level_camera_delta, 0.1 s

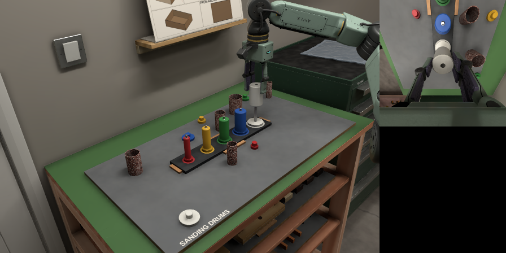R 190 416 1006, 0 100 0, -65 0 76, 43. Base. Camera 579, -4 48 88, 100 7 0

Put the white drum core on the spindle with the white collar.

R500523500500500500496 B500500500
